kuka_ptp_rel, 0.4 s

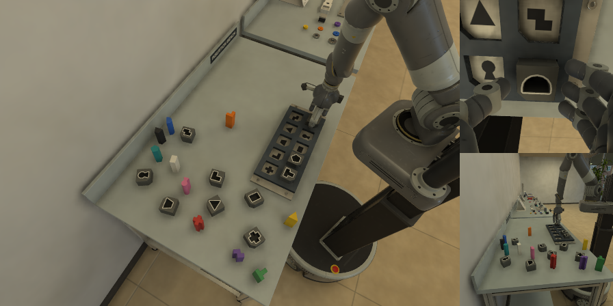R joints -44 40 -44 143 70 32 -11, 370 4 71, -1 0 -100, 39 -92 0, 64, tips 0 -45 175, 30 43 178, 0 42 178, -30 42 178. Torso joints 881. Base. Camera 65 776 927, 39 -35 -85, -63 -78 3

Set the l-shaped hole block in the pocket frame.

PTP_REL {A1 -10.92, A2 -3.31, A3 -0.21, A4 -1.64, A5 -9.50, A6 -0.54, A7 6.95}
GRIP(64.9)
